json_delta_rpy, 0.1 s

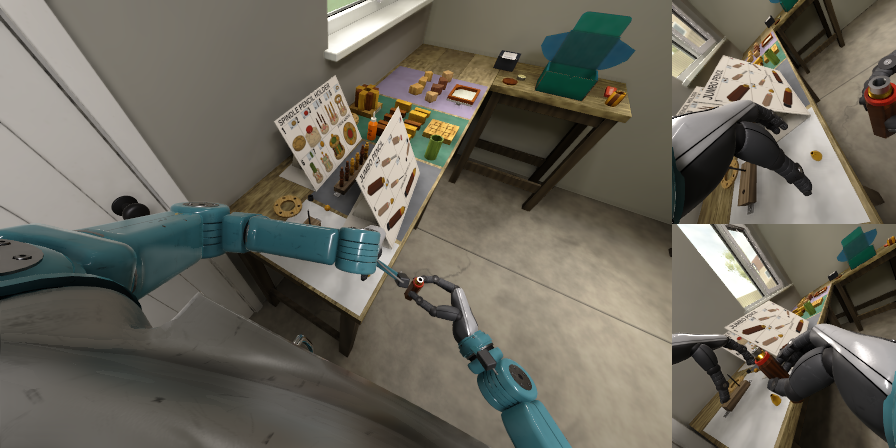R 381 -46 128, 9 98 -19, 100 -8 4, 17, tips 16 29 124, 24 61 125, 7 62 125. L 405 80 136, 0 0 -100, -100 -9 0, 85, tips 15 4 124, 24 -94 126, 6 -98 125. Base. Head 25 53. Camera 102 32 668, 54 25 -80, 42 -91 0

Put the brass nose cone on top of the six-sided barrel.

{"right": {"grip": 0.03}, "left": {"position": {"x": 5.7, "y": 0.1, "z": -18.0}, "rotation": {"roll": 0.1, "pitch": 0.1, "yaw": -2.9}, "grip": 0.73, "index": {"index_x": 0.4, "index_y": 5.7, "index_z": 0.5}, "middle": {"middle_x": 0.0, "middle_y": 4.6, "middle_z": 0.0}}}
